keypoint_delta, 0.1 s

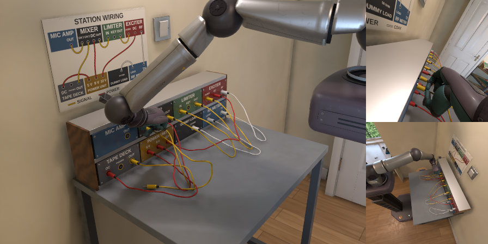R -113 465 969, 0 91 41, 64 -32 70, 0, tips 15 38 106, 19 53 109, 6 45 63, -10 43 56, -22 42 51. Base. Camera 594, -1 41 91, 100 3 0

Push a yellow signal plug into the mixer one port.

R499500501496501498501499504t502494501i499509499m500499509r500498509l501498504 B500500500
